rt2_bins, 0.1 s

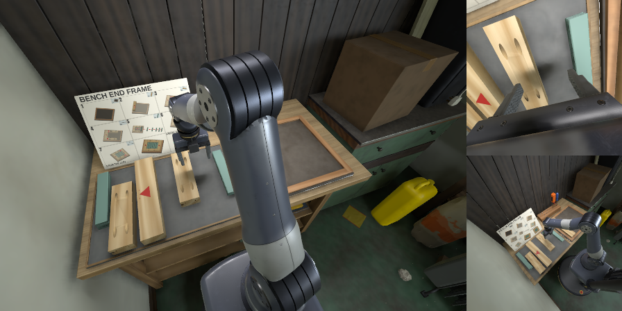R 511 90 119, 0 -1 -100, -2 -100 1, 87. Base. Head -20 49. Camera 14 127 680, 62 -23 -75, -35 -94 0

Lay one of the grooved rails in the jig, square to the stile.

0 128 143 121 128 128 128 54 128 128 128 128 128
